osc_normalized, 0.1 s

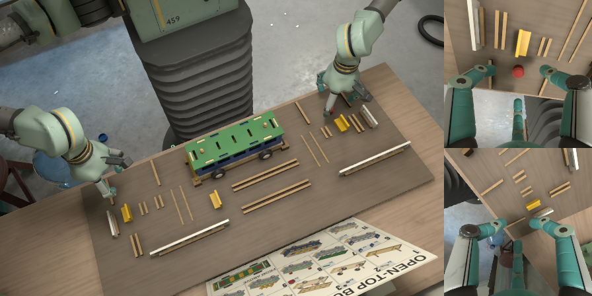R 373 -338 169, 0 0 -100, 50 -87 0, 46, tips 0 -31 147, 27 16 147, -27 15 146. L 364 306 78, 0 0 -100, 64 -77 0, 83, tips 0 50 147, 43 -25 147, -43 -25 147. Base. Camera 781 -131 914, -44 9 -89, 38 92 -9

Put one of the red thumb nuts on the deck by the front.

[0.000, 0.000, 0.000, 0.000, 0.000, 0.000, 0.35, 0.000, 0.000, 0.000, 0.000, 0.000, 0.000, 0.000, 0.000, 0.000, 0.000, 0.000, 0.000, 0.000, 0.000, 0.000, 0.13, 0.000, -0.020, 0.000, -0.019, 0.011, 0.000, 0.019, 0.011, 0.000, 0.000, 0.000, 0.000]
